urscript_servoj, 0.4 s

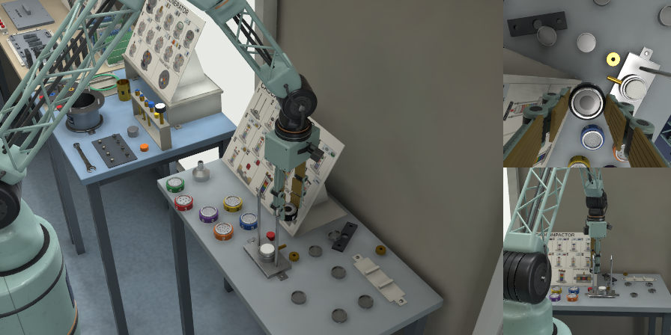R joints 16 36 111 2 34 -123, 712 -188 975, -1 2 -100, -97 -26 0, 55. Torso joints 152. Camera 6 -1200 2047, 40 68 -61, 86 -51 0
servoj([0.2779, 0.6212, 1.9393, 0.0325, 0.5916, -2.1409])
rq_move(176)
set_torso([0.152])

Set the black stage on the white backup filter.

servoj([0.3436, 0.6164, 2.0576, 0.0011, 0.4709, -2.1795])
rq_move(184)
